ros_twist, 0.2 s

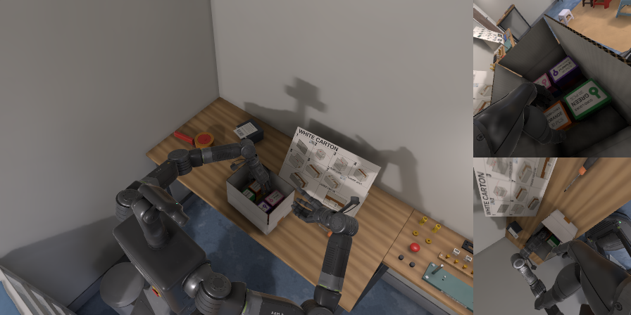R 488 -185 1177, 2 100 7, 18 6 -98, 96, tips 15 -12 123, 21 104 125, 4 106 125, -13 107 122, -28 105 102. L 552 82 898, 0 14 -99, 2 99 14, 67, tips 15 -5 125, 21 -88 125, 4 -87 125, -13 -88 121, -27 -89 109. Base. Camera -134 -522 2273, 42 45 -78, 70 -71 -3

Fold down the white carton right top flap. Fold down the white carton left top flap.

right_twist: {linear: {x: 0.000, y: 0.000, z: 0.000}, angular: {x: 0.00, y: 0.00, z: 0.00}}
right_gripper: {position: 0.096}
right_thumb: {thumb_x: 0.000, thumb_y: 0.000, thumb_z: 0.000}
right_index: {index_x: 0.000, index_y: 0.000, index_z: 0.000}
right_middle: {middle_x: 0.000, middle_y: 0.000, middle_z: 0.000}
right_ring: {ring_x: 0.000, ring_y: 0.000, ring_z: 0.000}
right_little: {little_x: 0.000, little_y: 0.000, little_z: 0.000}
left_twist: {linear: {x: -0.030, y: -0.028, z: 0.193}, angular: {x: 0.00, y: 0.00, z: 0.00}}
left_gripper: {position: 0.076}
left_thumb: {thumb_x: 0.000, thumb_y: 0.015, thumb_z: 0.000}
left_index: {index_x: 0.000, index_y: -0.015, index_z: 0.000}
left_middle: {middle_x: 0.000, middle_y: -0.015, middle_z: 0.000}
left_ring: {ring_x: 0.000, ring_y: -0.015, ring_z: 0.000}
left_little: {little_x: 0.000, little_y: -0.015, little_z: -0.006}
cmd_vel: {linear: {x: 0.000, y: 0.000}, angular: {z: 0.00}}
